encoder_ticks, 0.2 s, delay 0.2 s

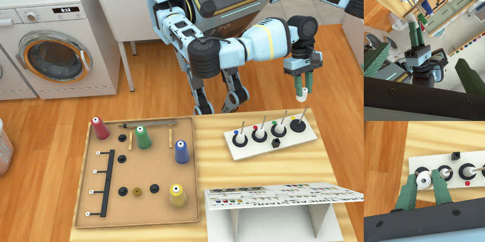R joints 131 9 -89 96 -108 93 90, 545 17 219, 51 -6 -86, -8 -100 3, 26. L joints 116 28 -57 41 135 -104 51, 616 184 318, -27 -89 -38, 50 -46 73, 110. Torso joints 382. Base. Camera 954 -587 1008, -52 20 -83, 44 89 -6
3538,2152,1033,3140,814,3110,3072,26,3367,2364,1395,2515,3582,861,2634,110,382,0,0,2048

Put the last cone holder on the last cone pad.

3522,2083,1016,3092,797,3138,3173,0,3366,2365,1395,2518,3583,862,2635,110,382,0,0,2048
